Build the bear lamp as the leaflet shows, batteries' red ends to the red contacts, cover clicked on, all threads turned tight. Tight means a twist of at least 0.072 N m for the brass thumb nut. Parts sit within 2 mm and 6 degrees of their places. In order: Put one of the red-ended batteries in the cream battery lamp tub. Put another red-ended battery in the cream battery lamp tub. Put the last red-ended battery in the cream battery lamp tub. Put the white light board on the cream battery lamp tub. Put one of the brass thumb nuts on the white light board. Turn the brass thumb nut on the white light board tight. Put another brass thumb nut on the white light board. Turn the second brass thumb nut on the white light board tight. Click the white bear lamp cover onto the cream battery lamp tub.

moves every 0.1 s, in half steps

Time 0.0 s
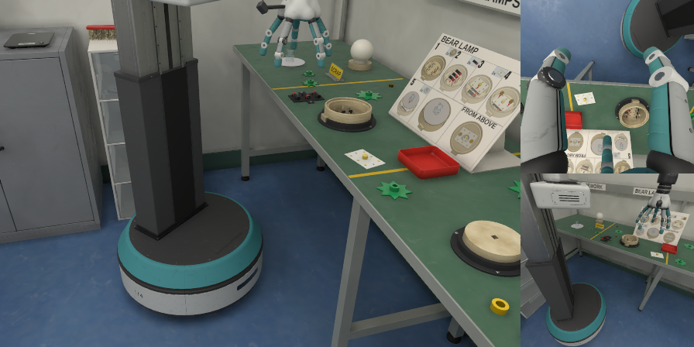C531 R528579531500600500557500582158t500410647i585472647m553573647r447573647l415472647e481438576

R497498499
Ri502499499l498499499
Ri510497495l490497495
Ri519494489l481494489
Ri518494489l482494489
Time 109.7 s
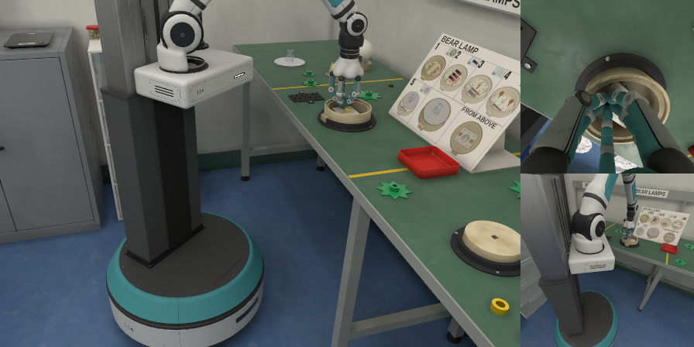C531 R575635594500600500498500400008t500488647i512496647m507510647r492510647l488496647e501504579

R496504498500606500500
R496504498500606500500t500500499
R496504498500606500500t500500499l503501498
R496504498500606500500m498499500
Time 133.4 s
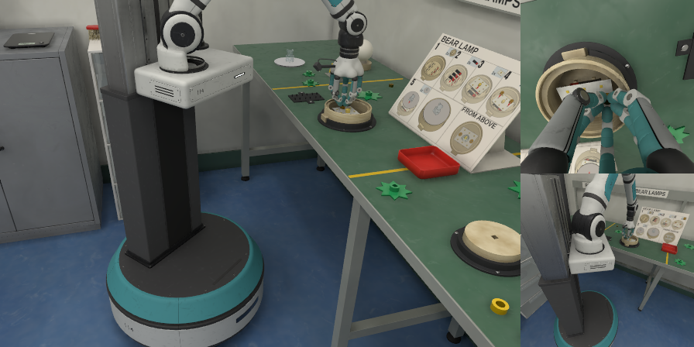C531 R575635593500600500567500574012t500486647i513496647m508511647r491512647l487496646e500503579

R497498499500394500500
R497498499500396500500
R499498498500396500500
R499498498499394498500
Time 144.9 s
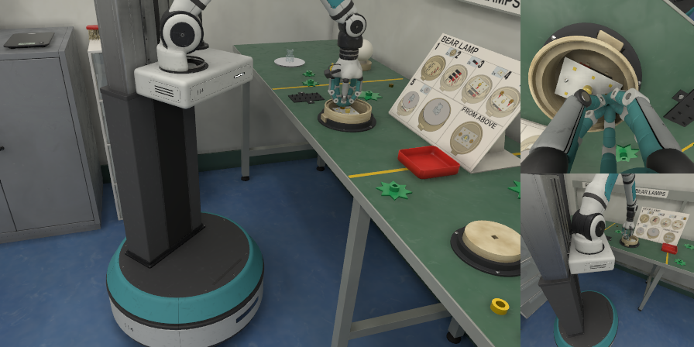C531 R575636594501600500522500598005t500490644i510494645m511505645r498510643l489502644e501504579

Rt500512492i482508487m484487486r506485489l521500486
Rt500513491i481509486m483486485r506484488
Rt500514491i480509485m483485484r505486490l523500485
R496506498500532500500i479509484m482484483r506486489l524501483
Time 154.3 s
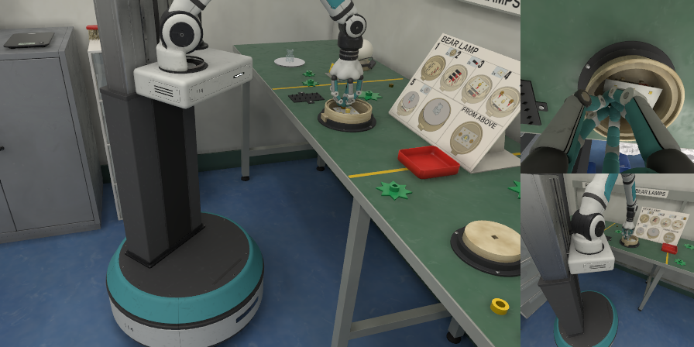C531 R575637594501600500451501413009t500492643i509490645m515500643r507512642l492507642e501504579

R497516495m471478469r509469471l532499471
R497510495t500514489i474515478m476484479r505475481l524498481
R497502495t500499499i494508494m488500494r494491496l504494496
R497496495t500487503i510503501m498514502r483506504l488489503
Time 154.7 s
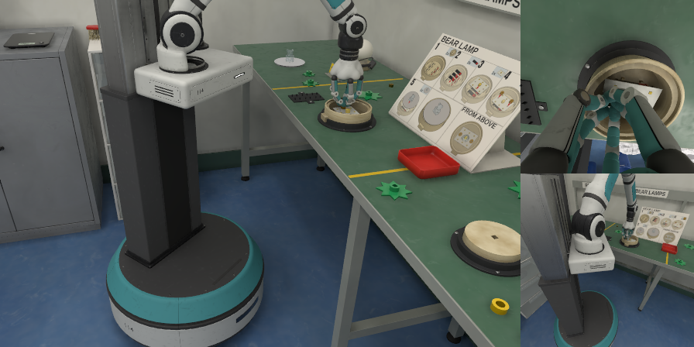C531 R575637594500600500451500413009t500490643i510490644m514501643r506511641l491506642e501504579

R497488495t500486504i512502502m501518504r480509505l485488505
R497484499m503514504r485511505l485488505
R497482499i506501501m501508502r492505502l493494502
R497468499r497501501l499497501
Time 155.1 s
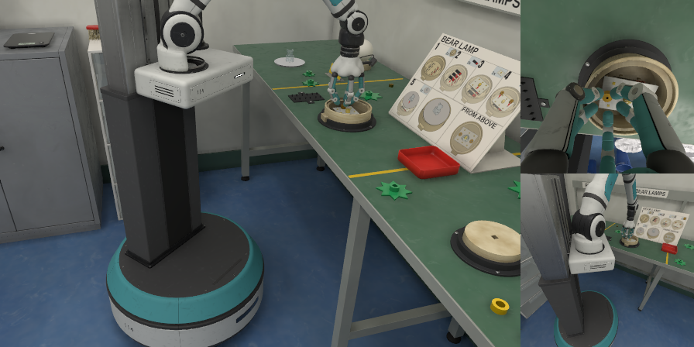C531 R575633593499600500450500413030t500477647i521493646m514517647r487519646l477493647e500503579

R501450502501500497500i501501500l501500500
R516430516503498491500
R532424536504494481500
R553448556506492467500
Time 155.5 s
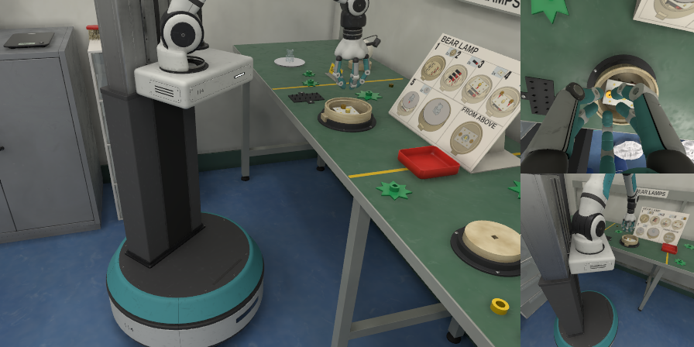C531 R580619599510599502453507412030t500477647i522493646m513518647r487519647l478493647e493499579

R565480567511490456500
R556496554509492460500
R535500534507494471500
R517500518504498485500
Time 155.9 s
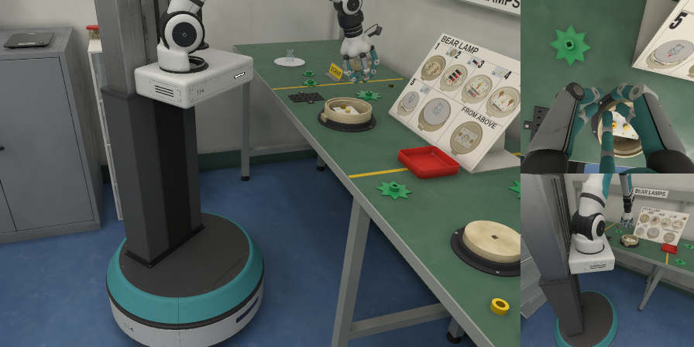C531 R591618609533594509461522410030t500477647i522493646m513518647r487519647l478493647e492498581

R504498507503500493500
R499498503
hold
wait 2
B499502500
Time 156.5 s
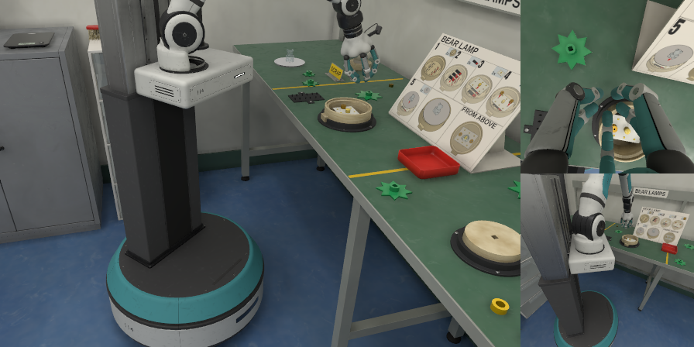C531 R592618610535593509461523411030t500477647i522493646m513518647r487519647l478493647e492498581

B497508500
B495517500
B492527500
B490535500
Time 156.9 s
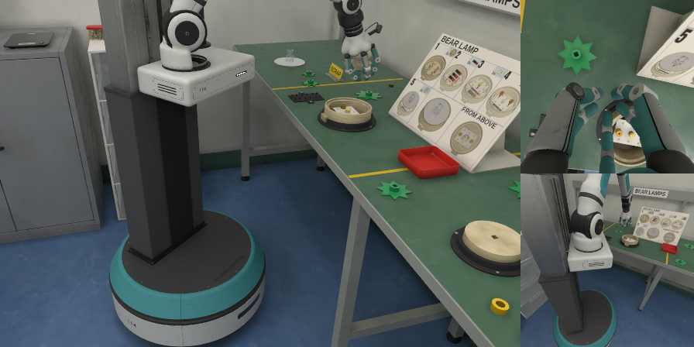C531 R594618616535593510461524411030t500477647i522493646m513518647r487519647l478493647e494498588

B488540500
B486544500
B485547500
B485548500
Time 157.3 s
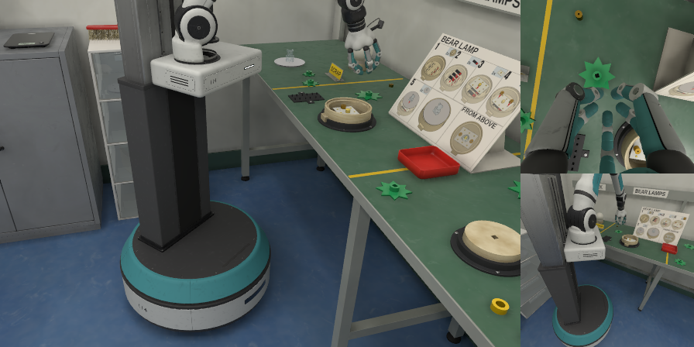C531 R600618635535593509461523411030t500477647i522493646m513518647r487519647l478493647e500498606

B486547500
R498498497 B487544500
B488539500
B490532500
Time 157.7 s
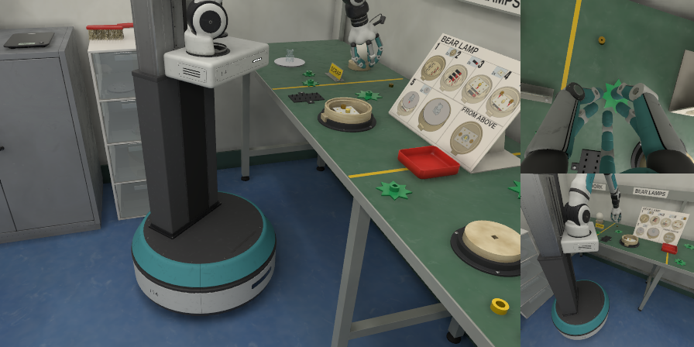C531 R606619654535593509461523411030t500477647i522493646m513518647r487519647l478493647e506498625

B492524500
B495516500
hold
hold
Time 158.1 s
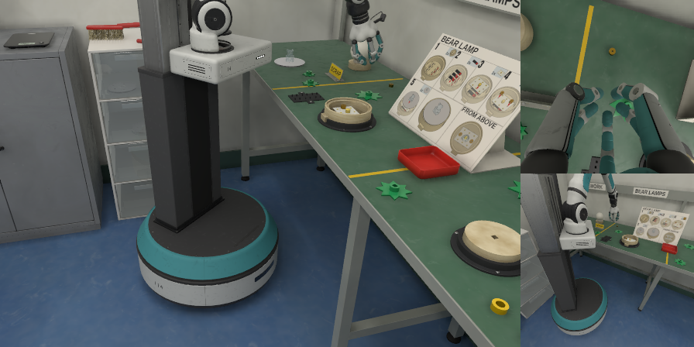C531 R608618661535593509461523411030t500477647i522493646m513518647r487519647l478493647e508498633

hold
hold
hold
hold
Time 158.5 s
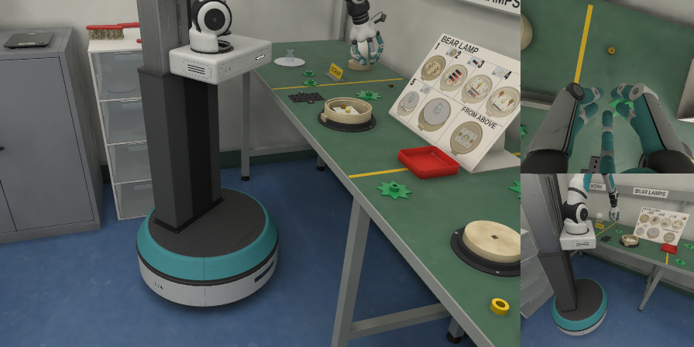C531 R608618661535593509461523411030t500477647i522493646m513518647r487519647l478493647e508498632

hold
hold
R503498501494484499500
R512500504487466499500
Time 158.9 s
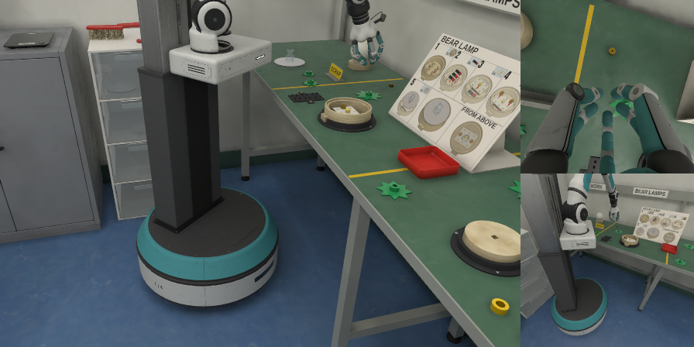C531 R609618661535593509465522409030t500477647i522493646m513518647r487519647l478493647e508498633

R522502507479444497500
R529502507473426499500
R533502509470414501500
R536504510469408504500
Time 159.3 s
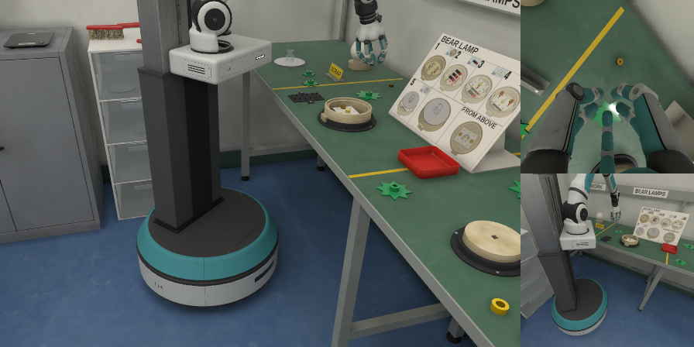C531 R615619662530595508515504401030t500477647i522493646m513518647r487519647l478493647e514503634

R537504511469404504500
R538502510472402505500
R536502510474402501500
R536504510477402499500
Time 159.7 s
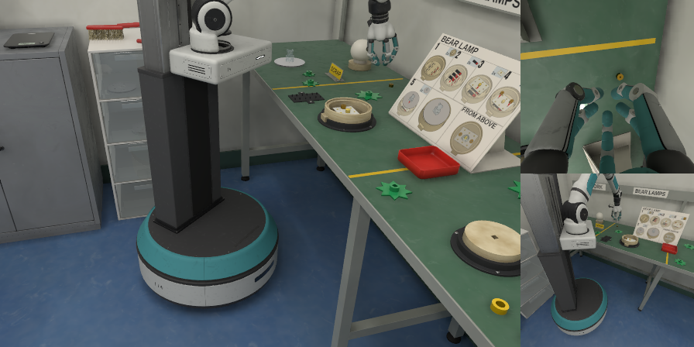C531 R623621665522597506576487436030t500477647i522493646m513518647r487519647l478493647e523510637

R536502510478402500500
R537502511478400503500
R537504511478400507500
R537504511482402512500
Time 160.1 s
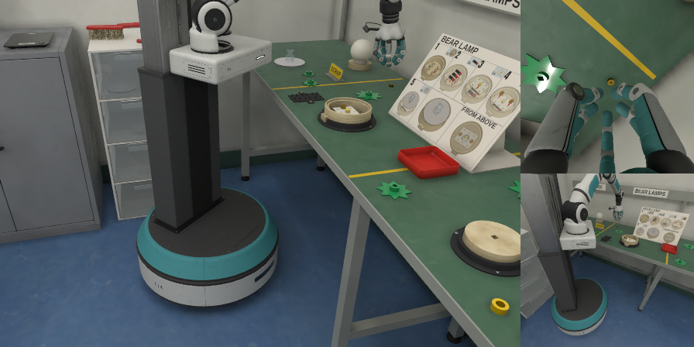C531 R631622667515599504599485506030t500477647i522493646m513518647r487519647l478493647e531520639

R537506511486402515500
R536512510488402515500
R533524509491406511500
R530536509496416508500
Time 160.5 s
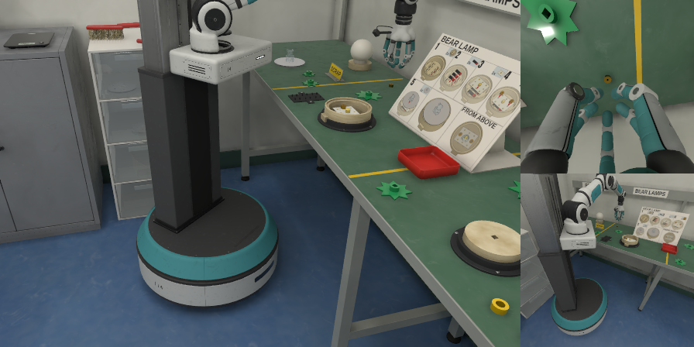C531 R639625669502600501571498571030t500477647i522493646m513518647r487519647l478493647e542538642

R518538505498444504500
R506534501500474500500
R500518500
R497508499
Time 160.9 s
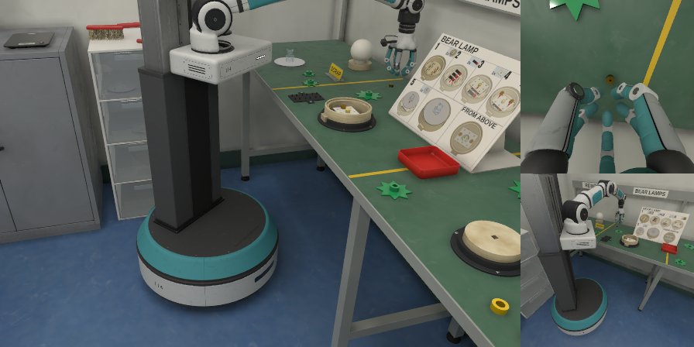C531 R642633670500600500550500587030t500477647i522493646m513518647r487519647l478493647e546548643

R497500499499500498500
hold
R497496499500500500500
hold
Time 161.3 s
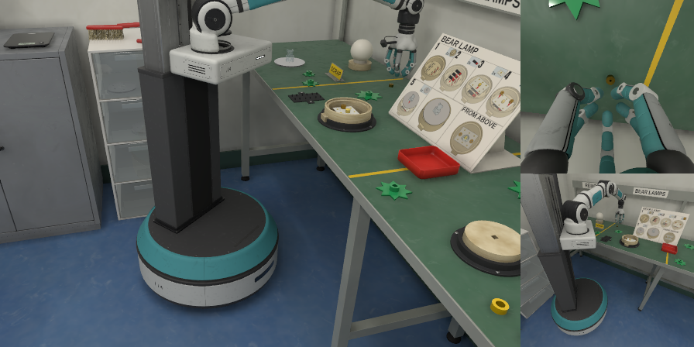C531 R642633670500600500550500587030t500477647i522493646m513518647r487519647l478493647e546548643

hold
hold
R492502498500484500500
R486508497500464500500
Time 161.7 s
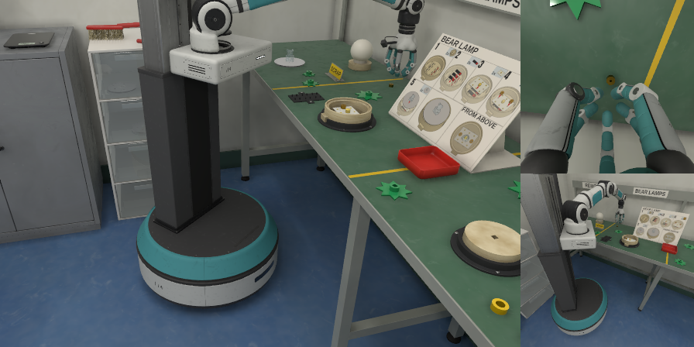C531 R642633670500600500546500589030t500477647i522493646m513518647r487519647l478493647e546547643

R479516497500440500500
R474522498500424500500
R476530497500426500500
R481536496500440500500
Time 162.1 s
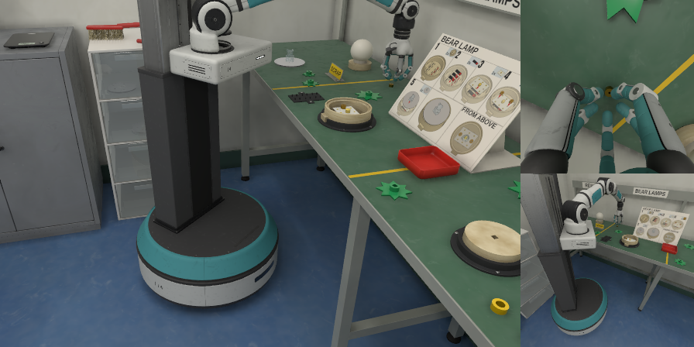C531 R638639669500600500499500600030t500477647i522493646m513518647r487519647l478493647e544543643

R486534497500466500500
R494524499
R497512499
hold
